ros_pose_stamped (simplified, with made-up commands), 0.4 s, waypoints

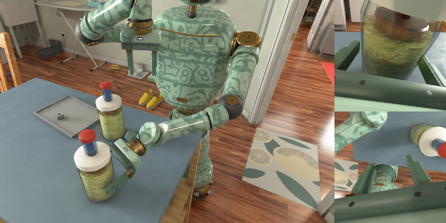R 473 -61 309, 0 1 -100, 27 -96 0, 60. L 722 -101 69, 85 -48 -22, -50 -87 -1, 110. Base. Camera 1023 205 594, -77 -25 -59, -33 94 3
right_pose: {position: {x: 0.4726, y: -0.0610, z: 0.3087}, orientation: {x: -0.990, y: -0.138, z: -0.003, w: 0.002}}
right_gripper: {position: 0.0603}
left_pose: {position: {x: 0.7224, y: -0.1011, z: 0.0686}, orientation: {x: 0.755, y: -0.203, z: 0.603, w: 0.157}}
left_gripper: {position: 0.1097}
base: {forward: 0.0000, left: 0.0000, turn_left: 0.000}

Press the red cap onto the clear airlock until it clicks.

right_pose: {position: {x: 0.4725, y: -0.0610, z: 0.3089}, orientation: {x: -0.990, y: -0.138, z: -0.003, w: 0.002}}
left_pose: {position: {x: 0.6666, y: -0.0689, z: 0.0690}, orientation: {x: 0.756, y: -0.202, z: 0.603, w: 0.157}}
base: {forward: -0.0001, left: -0.0001, turn_left: 0.000}
